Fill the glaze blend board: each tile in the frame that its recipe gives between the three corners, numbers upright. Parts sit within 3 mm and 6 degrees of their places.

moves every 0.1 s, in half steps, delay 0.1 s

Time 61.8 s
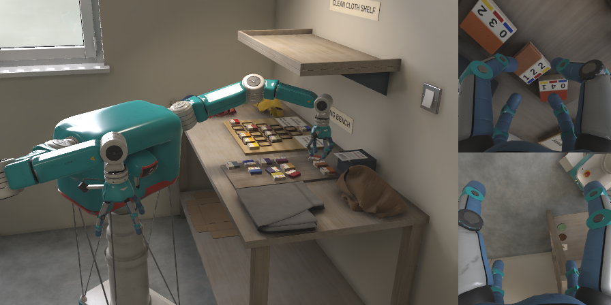C522 R429668535500600500565500576126t500427623i572500623m500572623r428500623e360631524 L597691713500600500404500473054t500534623i534500623m500466623r467500623e528627732

L502506496
hold
hold
hold
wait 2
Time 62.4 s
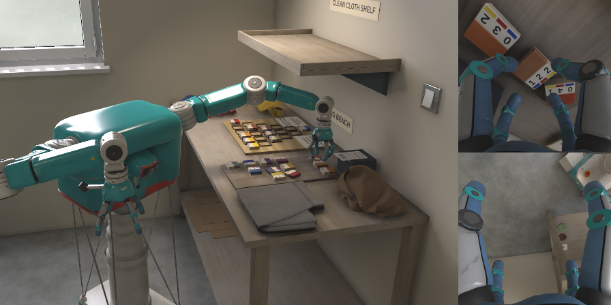C522 R430668535500600500565500576126t500427623i572500623m500572623r428500623e360631524 L597692712500600500403500475054t500534623i534500623m500466623r467500623e528628731

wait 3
L498496502498490500500t500504500i504500500m500496500r496500500
L498498502498480500500
L498498500500468500500t500503500i503500500
L498498500500460500500
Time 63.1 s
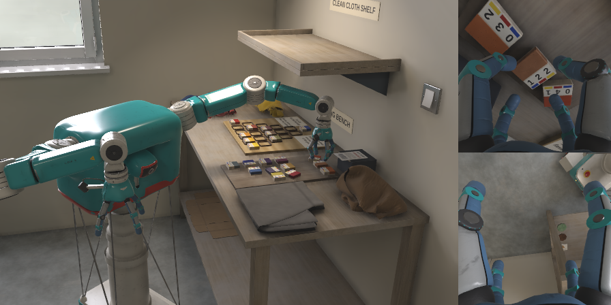C522 R429668535500600500565500576126t500427623i572500623m500572623r428500623e360631524 L597692712500600499406500465060t500537623i536500623m500464623r464500623e528628732

L500496500500462500500
L500496502500468500500
L498498500500478500500
L498498500500488500500
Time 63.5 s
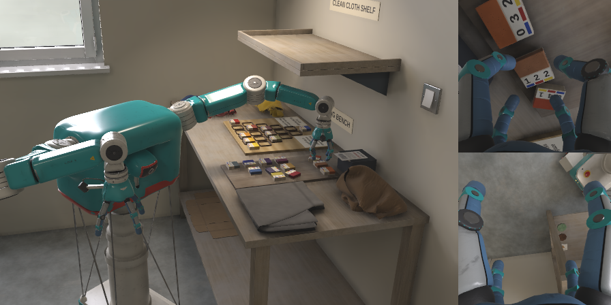C522 R430668535500600500565500576126t500427623i572500623m500572623r428500623e360631524 L597692712500600500419500442061t500537623i537500623m500463623r463500623e528628731

L498496502500494500500
hold
L500498500
L500498500
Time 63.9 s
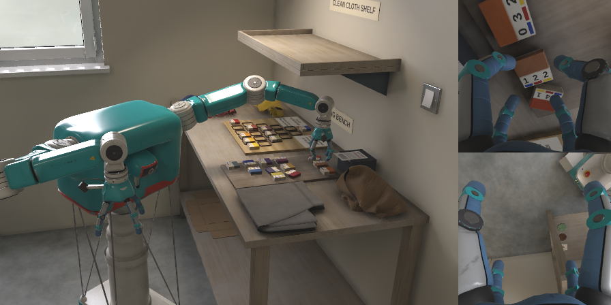C522 R429668535500600500565500576126t500427623i572500623m500572623r428500623e360631524 L597692712500600500421500438061t500537623i537500623m500463623r463500623e528628732

Lm500501500
L500504500
L500512500
L502518500
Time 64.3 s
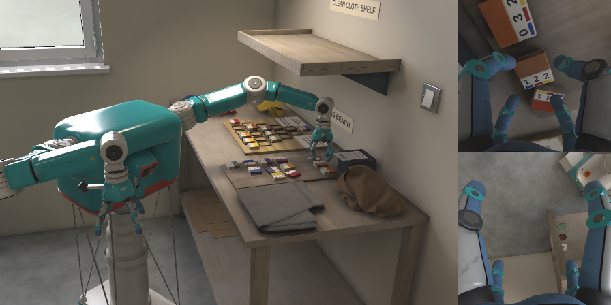C522 R429668535500600500565500576126t500427623i572500623m500572623r428500623e360631524 L598693712500600500421500438061t500537623i537500623m500463623r463500623e528628731

L502520500
L500520500
L498518502t500496500i496500500m500505500r505500500
L498512502t500488500i488500500m500513500r512500500
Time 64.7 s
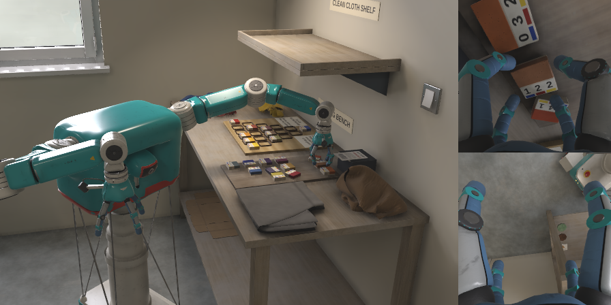C522 R430668535500600500565500576126t500427623i572500623m500572623r428500623e360631524 L598698712500600500421500438060t500537623i537500623m500464623r463500623e529630730

L500504500t500488500i488500500r512500500
L500500500t500498499i497500499m500504499r504500499
Lt500497498i495500498m500507497r507500497
Lt500493496i489500495m500513494r512500494
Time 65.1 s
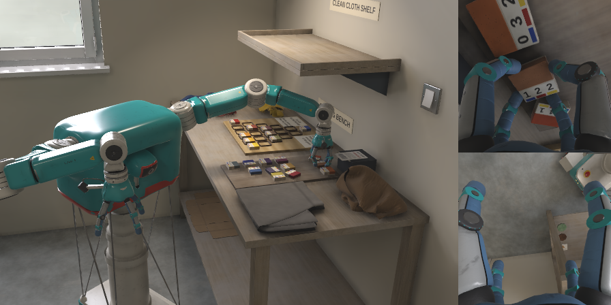C522 R429668535500600500565500576126t500427623i572500623m500572623r428500623e360631524 L598699712500600500421500438047t500531623i530500623m500470624r469500624e529631730

Lt500491496i487500495m500514494r513500495
L498494500t500492497m500512495r511500496
L498480502
L498464504
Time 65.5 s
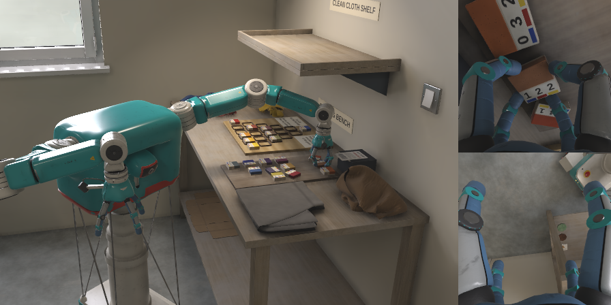C522 R430668535500600500565500576126t500427623i572500623m500572623r428500623e360631524 L598699712500600500421500438045t500530622i529500622m500472622r471500622e529631730

L494454508500496500500
L486452518500492500500
L476464536500486500500
L463478554500476500500
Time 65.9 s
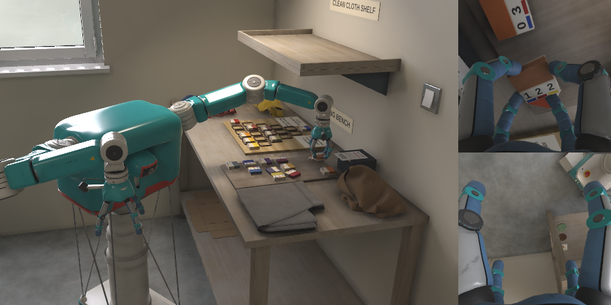C522 R430668535500600500565500576126t500427623i572500623m500572623r428500623e360631524 L596690714500600500424500435045t500530622i529500622m500472622r471500622e527627733

L453488571500468500500
L445494583498464500500
L441498587498462500500
L441498587500460500500
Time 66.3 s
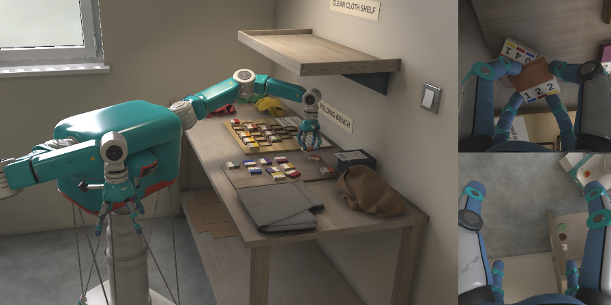C522 R429667535500600500565500576126t500427623i572500623m500572623r428500623e360631524 L584688733500600499445500416045t500530622i529500622m500472622r471500622e515625754

L443498587500460500500
L441498587500460500500
L441498587500460502500e435528559
L441498587500462502500
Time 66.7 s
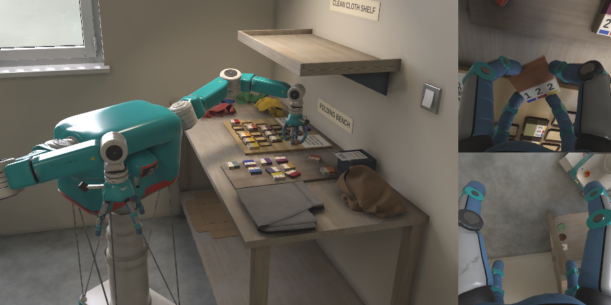C522 R430667535500600500565500576126t500427623i572500623m500572623r428500623e360631524 L572688750501600500470500405045t500530622i529500622m500472622r471500622e504628765

L443498585500462500500
L441498589500460500500
L441498587500460500500
L443498587500460502500e440516525
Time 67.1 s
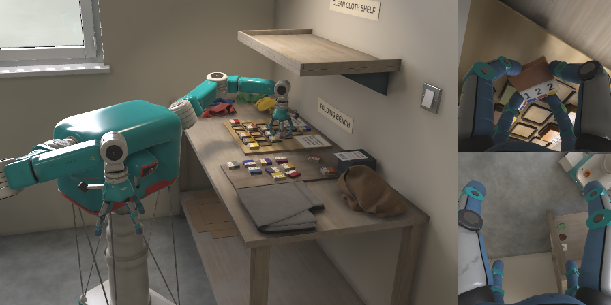C522 R429668535500600500565500576126t500427623i572500623m500572623r428500623e360631524 L559689769501600499500499400045t500530622i529500622m500472622r471500622e489634776

L443496587500462502500e444518521
L443498587500462500500i489501497m501511497r511501497e444516519
L441498587500460500500i489501497m501511497r511501497e448496513
L443500585500462500500i489501497m501511497r511501497e454484507
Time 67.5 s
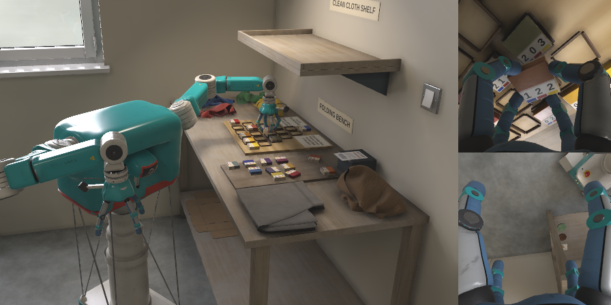C522 R429667535500600500565500576126t500427623i572500623m500572623r428500623e360631524 L547689788500600499530499404045t500530622i529500622m500472622r471500622e476637781

L451500573500468500500i488501496m501512496r511501497e462482504
L461504558500474500500i488501496m501512496r511501497e476480502
L472512540500480502500i488502496m501512496r511502497e488480498
L484516526502488500500i488502496m501512496r511502496e496484498
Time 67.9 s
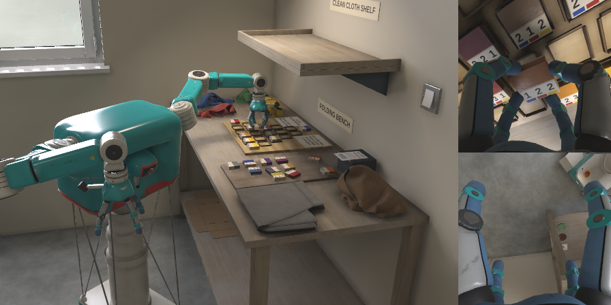C522 R429667535500600500565500576126t500427623i572500623m500572623r428500623e360631524 L537690803500600499551499414045t500530622i529500622m500472622r471500622e468633782

L494518512i488502496m501512496r511502496e500488498
L496514504500498500500i489502496m501512496r511502496e504490498
L498508502i488502496m501512496r511502497e504494498
Li488502496m501512496r511502497
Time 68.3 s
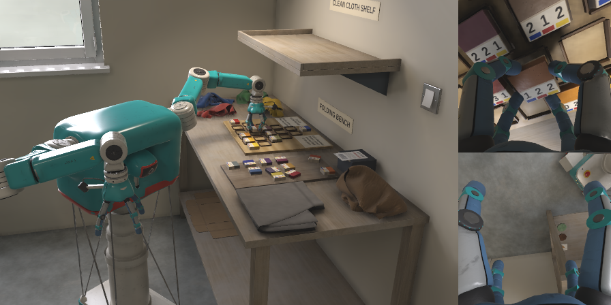C522 R429667535500600500565500576126t500427623i572500623m500572623r428500623e360631524 L535694805500600500555500416045t500530622i529500622m500472622r471500622e467630782

Li488502496m501512496r511502497
Li489502496m501512496r511502496
Li489502496m501512496r511502496
Li489502496m501512496r511502496
L500498498i488502496m501512496r511502497
Li488502496m501512496r511502497
Li488502496m501512496r511502497
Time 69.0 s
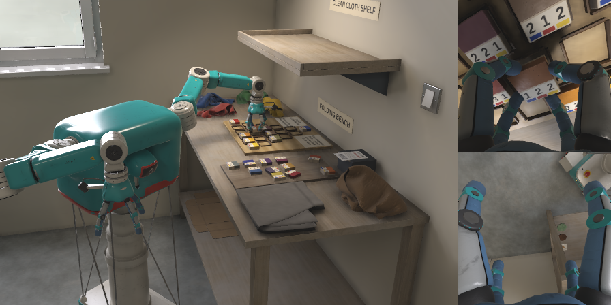C522 R429667535500600500565500576126t500427623i572500623m500572623r428500623e360631524 L535694805500600500554500416045t500530622i529500622m500472622r471500622e467630782

Li488502496m501512496r511502496
Li488502496m501512496r511502496
Li488502496m501511496r511502496
L500500500500502500500i488502496m501511496r511502497
L500504500500504500500i488502496m501511496r511502497
L500508500500504500500i488502496m501511496r511502497e504494498
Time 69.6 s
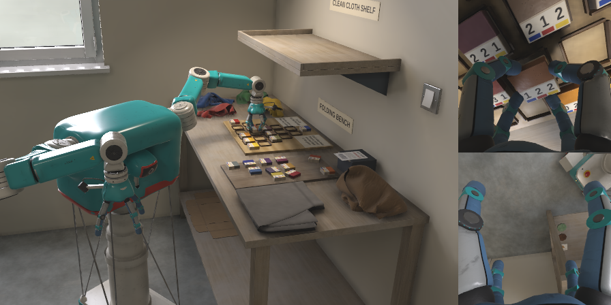C522 R429667535500600500565500576126t500427623i572500623m500572623r428500623e360631524 L535694805500600500554500416045t500530622i529500622m500472622r471500622e468630782

L500512502i488502496m501511496r511502496e506488496
L498512500i488502496m501511496r511502496e506490496
L500508500i488502496m501511496r511502496e504492496
Li488502497m501511497r511502497e504494498
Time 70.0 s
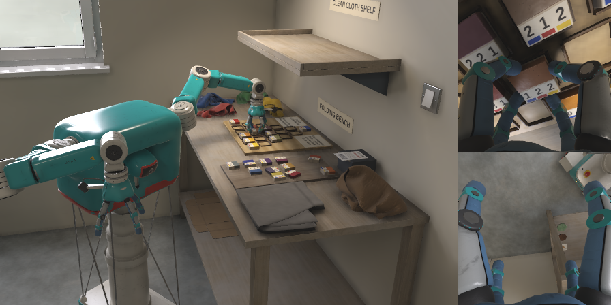C522 R429668535500600500565500576126t500427623i572500623m500572623r428500623e360631524 L535697805500600500553500415045t500530622i529500622m500472622r471500622e469628781

Li488502496m501511497r511502497
Lt500492498i488502496m501511497r511502497
Li488502496m501511496r511502496
L500498500i488502496m501511496r511503496
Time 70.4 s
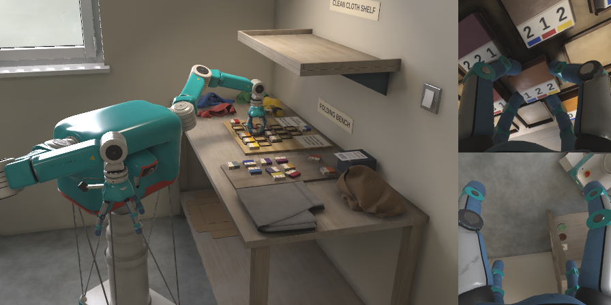C522 R429667535500600500565500576126t500427623i572500623m500572623r428500623e360631524 L535697805500600500553500415045t500529622i529500622m500472622r471500622e469628781

Lt500496498i494501498m501506498r506501498
L498500500t500500499i499500500m500500501r500500501e502494498
Lt500502500i502500500m500498500r499500500e504488496
Lt500503500i503500500m500497500r497500500
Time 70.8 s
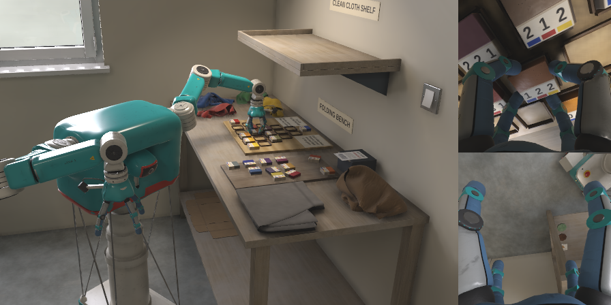C522 R429668535500600500565500576126t500427623i572500623m500572623r428500623e360631524 L535698805500600500553500415046t500530622i529500622m500471623r470500623e469627780

L500488500
L500476500
L502466492i502500500m500497500r498500500
L506462474t500501501i502500501r498500501
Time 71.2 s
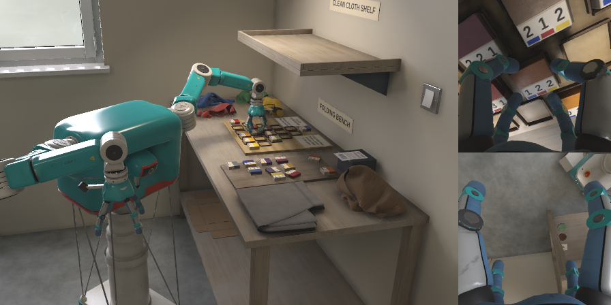C522 R429667535500600500565500576126t500427623i572500623m500572623r428500623e360631524 L535695805500600500552500415051t500533622i532500622m500468623r468500623e469625780

L513468450t500504501i505500501m500495501r495500501
L519478428t500504501
L523486412m500496500
L527492402t500502500i502500500
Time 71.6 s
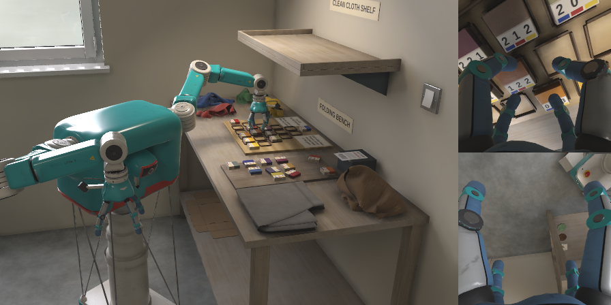C522 R429667535500600500565500576126t500427623i572500623m500572623r428500623e360631524 L538689795500600500553500415058t500536623i536500623m500464623r464500623e469622779

L529496396
L529498394
L527498396
L527498396498502500500e540506490
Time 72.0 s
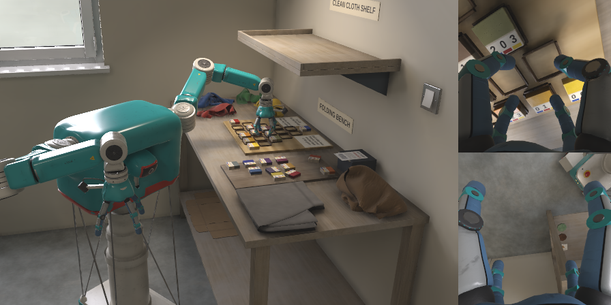C522 R429667535500600500565500576126t500427623i572500623m500572623r428500623e360631524 L545688772500600500553500415062t500538623i537500623m500462623r463500624e474619777

L527498396e546510489
L527496396e552508485
L527496396e558508481
L529496396e564512475
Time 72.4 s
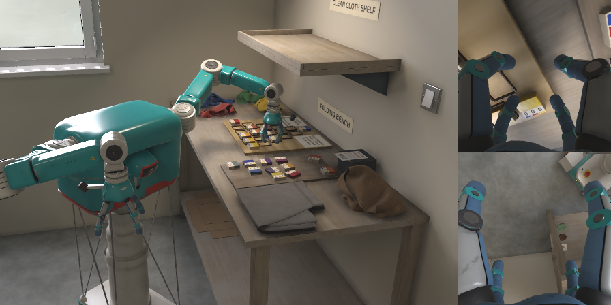C522 R429667535500600500565500576126t500427623i572500623m500572623r428500623e360631524 L551688749500600500552500414062t500538623i537500623m500462623r463500624e484620774

L529498396
L527498396
L527498398
L525498406
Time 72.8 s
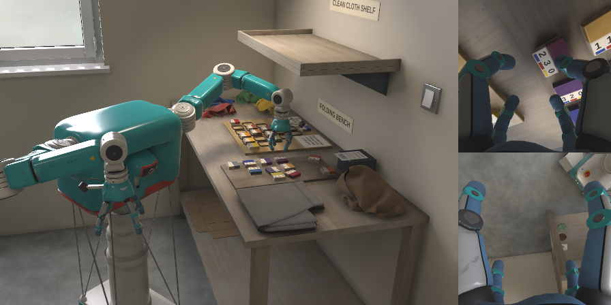C522 R429668535500600500565500576126t500427623i572500623m500572623r428500623e360631524 L557688726500600500552500414062t500538623i537500623m500462623r463500624e499623767

L521500422
L517506440
L510508458
L504510476
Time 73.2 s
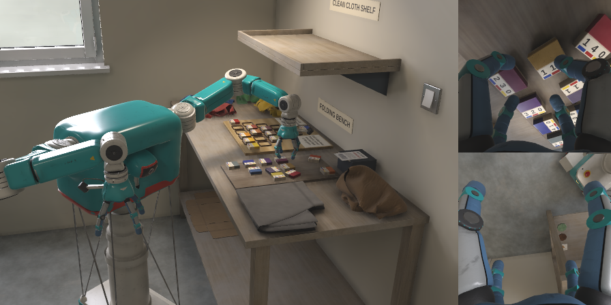C522 R429668535500600500565500576126t500427623i572500623m500572623r428500623e360631524 L562689708500600500552500414062t500538623i537500623m500462623r463500624e511627758

L502508490
hold
hold
hold
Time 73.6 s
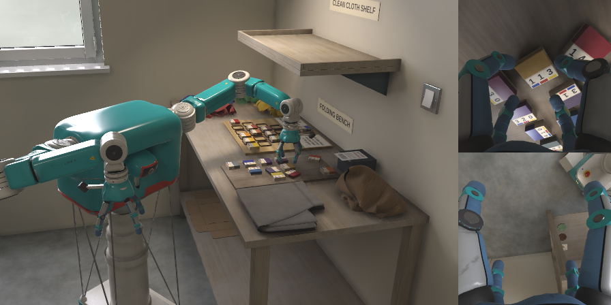C522 R429668535500600500565500576126t500427623i572500623m500572623r428500623e360631524 L563691704500600500552500414062t500538623i537500623m500462623r463500624e514628756

hold
hold
L498498502
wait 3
L500510500
L500524500
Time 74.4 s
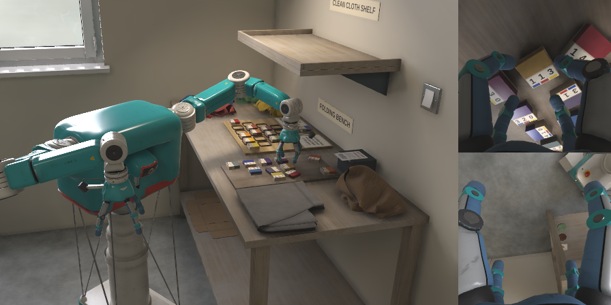C522 R429668535500600500565500576126t500427623i572500623m500572623r428500623e360631524 L563692705500600500552500414062t500538623i537500623m500462623r463500624e514628756

L500528500
L500524500t500496500i496500500m500504500r505500500
L498516500t500488500i488500500m500512500r513500500
L498508500i488500500
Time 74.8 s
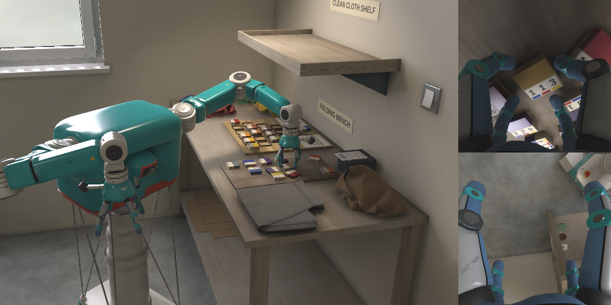C522 R429668535500600500565500576126t500427623i572500623m500572623r428500623e360631524 L564698705500600500552500414059t500536623i536500623m500464623r465500624e514629756

L500502502t500490500i490500500m500511500r506500500
L500500502t500500499i498500498m500502499r504500498
Lt500497498i493500497m500506497r509500496
Lt500493496i488500494m500511495r515500493
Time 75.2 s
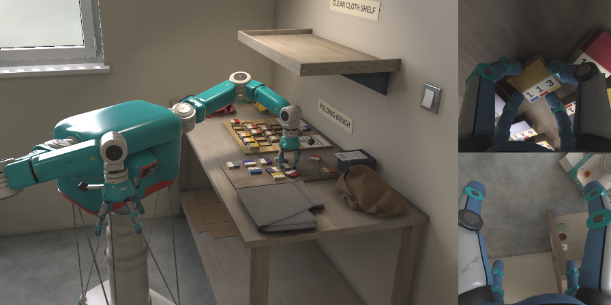C522 R429668535500600500565500576126t500427623i572500623m500572623r428500623e360631524 L564699705500600500552500414044t500529623i529500623m500471623r471500624e514629756

Lr513500495
Li488500496
L498488500
L498472500
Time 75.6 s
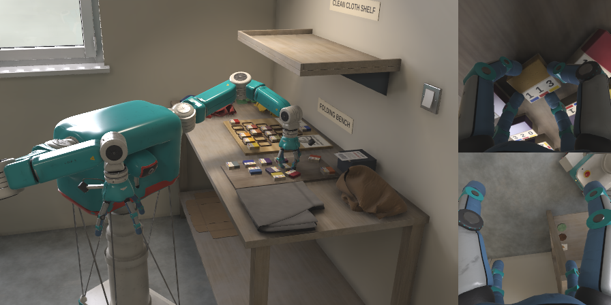C522 R429668535500600500565500576126t500427623i572500623m500572623r428500623e360631524 L564699705500600500552500414042t500528622i528500622m500472622r473500622e514629756

L498458506
L496450514
L492458530500502500500
L485472548
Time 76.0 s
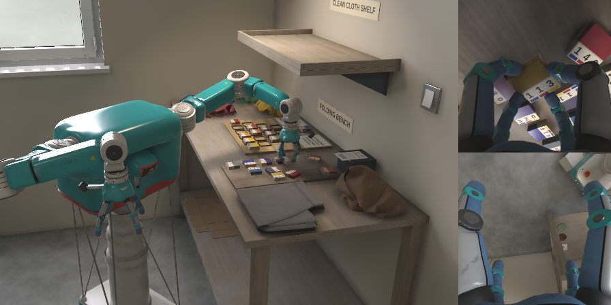C522 R430668535500600500565500576126t500427623i572500623m500572623r428500623e360631524 L563690707500600500552500414042t500528622i528500622m500472622r473500622e513628757

L479484570500504500500
L473494588500506500500
L471498596500506500500e436484543
L471498598500506500500e434486539
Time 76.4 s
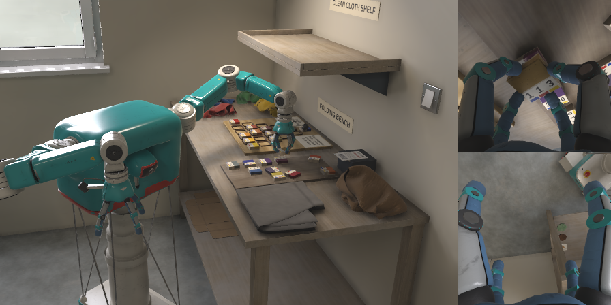C522 R429667535500600500565500576126t500427623i572500623m500572623r428500623e360631524 L558688723500600500548500413042t500528622i528500622m500472622r473500622e503624765

L471498598500506500500e436488533
L471498600502504500500e438488527
L473496598500504500500e442490523
L471498598500506500500e444492519
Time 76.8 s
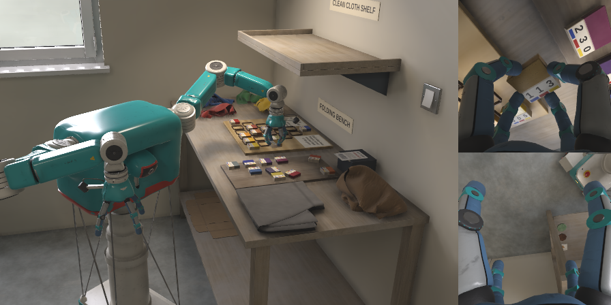C522 R429667535500600500565500576126t500427623i572500623m500572623r428500623e360631524 L551688747500600500545500411042t500528622i528500622m500472622r473500622e485620774

L471498598500506500500e448494517
L471498598502506500500e454498513
L473498598502506500500e458500512
L471498598500506500500
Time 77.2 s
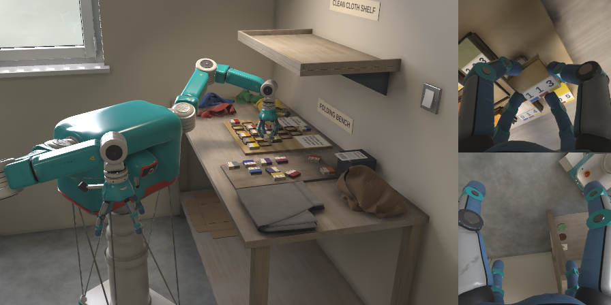C522 R429668535500600500565500576126t500427623i572500623m500572623r428500623e360632524 L545688769500600500540500409042t500528622i528500622m500472622r473500622e474620777

L473498590500506500500
L477502576i489501496r512501496
L483508556500502500500i489501496r512501496
L492514536500502500500i489501496r511501496
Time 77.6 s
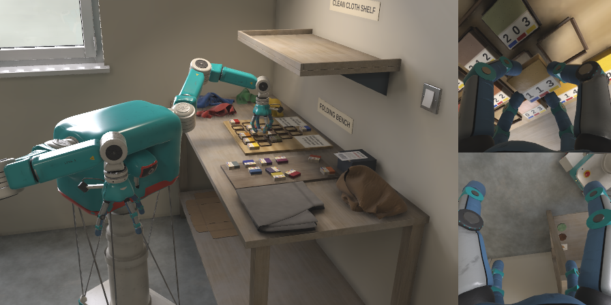C522 R429667535500600500565500576126t500427623i572500623m500572623r428500623e360631524 L540689784500600500538500407042t500528622i528500622m500472622r473500622e470620778

L496518520i489501496r512501496
L498516508i489501496r512501496
L498510502i489501496r512501496
L498504500500502500500i489501496r512501496
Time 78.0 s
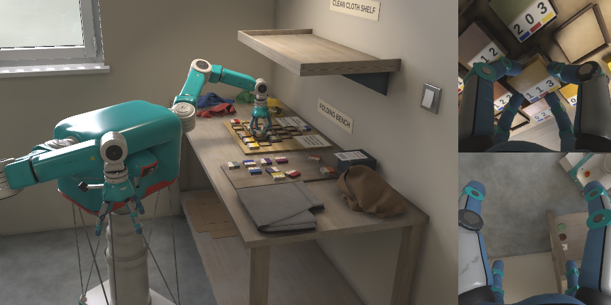C522 R429667535500600500565500576126t500427623i572500623m500572623r428500623e360631524 L539693788500600500537500407042t500528622i528500622m500472622r473500623e470621778

Li489502496r512502496
Li489502496r512502496
Li489502496r512502496
Li489502496r512502496
Li489502496r512502496
L502502502i489502496r512502496
L502508502i489502496r512502496
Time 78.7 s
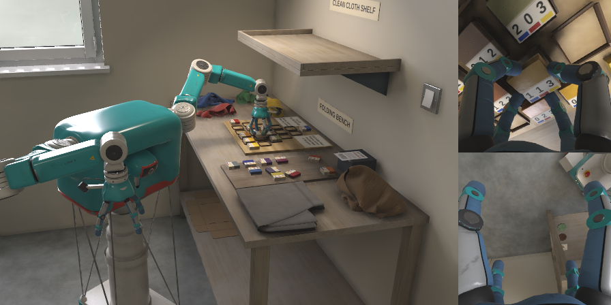C522 R429667535500600500565500576126t500427623i572500623m500572623r428500623e360631524 L539693788500600500536500407042t500528622i528500622m500472622r473500623e470621778

L500512500i489502496r512502496
L500512500i489502496r512502496
L500508500i489502496r512502496e502510504
L500504500i489502496r512502496
